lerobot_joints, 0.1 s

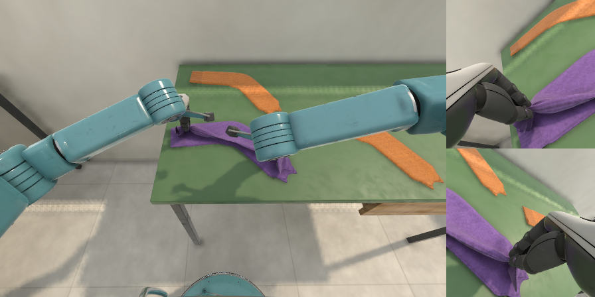R joints 97 26 -108 120 50 -105 137, 467 -146 849, 5 -4 -100, 75 -66 7, 0, tips 14 39 124, 21 48 125, 5 49 125. L joints 65 27 -65 104 22 -89 69, 571 110 849, 6 0 -100, -99 -12 -6, 0, tips 14 -37 125, 20 -51 126, 4 -51 126. Torso joints 243. Base. Head 0 54. Camera 168 0 1287, 58 0 -81, 0 -100 0
{"right_j1.pos": 97.0, "right_j2.pos": 26.3, "right_j3.pos": -107.8, "right_j4.pos": 119.6, "right_j5.pos": 49.7, "right_j6.pos": -105.2, "right_j7.pos": 136.7, "right_grip.pos": 0, "right_thumb_x.pos": 14.5, "right_thumb_y.pos": 38.9, "right_thumb_z.pos": 124.5, "right_index_x.pos": 21.2, "right_index_y.pos": 48.1, "right_index_z.pos": 124.9, "right_middle_x.pos": 5.0, "right_middle_y.pos": 48.8, "right_middle_z.pos": 125.2, "left_j1.pos": 64.7, "left_j2.pos": 26.9, "left_j3.pos": -64.7, "left_j4.pos": 104.0, "left_j5.pos": 22.0, "left_j6.pos": -89.2, "left_j7.pos": 69.0, "left_grip.pos": 0, "left_thumb_x.pos": 14.3, "left_thumb_y.pos": -37.4, "left_thumb_z.pos": 125.5, "left_index_x.pos": 20.4, "left_index_y.pos": -51.2, "left_index_z.pos": 125.9, "left_middle_x.pos": 4.1, "left_middle_y.pos": -51.1, "left_middle_z.pos": 125.5, "t1.pos": 243.3, "forward.pos": 0.0, "left.pos": 0.0, "turn_left.pos": 0.0, "pan.pos": 0.0, "tilt.pos": 54.3}

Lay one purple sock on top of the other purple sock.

{"right_j1.pos": 94.6, "right_j2.pos": 24.0, "right_j3.pos": -109.5, "right_j4.pos": 121.1, "right_j5.pos": 48.0, "right_j6.pos": -107.2, "right_j7.pos": 141.1, "right_grip.pos": 0, "right_thumb_x.pos": 17.9, "right_thumb_y.pos": 66.7, "right_thumb_z.pos": 111.9, "right_index_x.pos": 18.9, "right_index_y.pos": 31.4, "right_index_z.pos": 116.7, "right_middle_x.pos": 5.1, "right_middle_y.pos": 39.8, "right_middle_z.pos": 120.4, "left_j1.pos": 61.5, "left_j2.pos": 29.4, "left_j3.pos": -65.9, "left_j4.pos": 108.4, "left_j5.pos": 18.9, "left_j6.pos": -89.4, "left_j7.pos": 71.1, "left_grip.pos": 0, "left_thumb_x.pos": 18.6, "left_thumb_y.pos": -68.6, "left_thumb_z.pos": 112.0, "left_index_x.pos": 19.1, "left_index_y.pos": -30.1, "left_index_z.pos": 116.9, "left_middle_x.pos": 4.9, "left_middle_y.pos": -42.5, "left_middle_z.pos": 120.9, "t1.pos": 243.2, "forward.pos": 0.0, "left.pos": 0.0, "turn_left.pos": 0.0, "pan.pos": 0.0, "tilt.pos": 54.3}
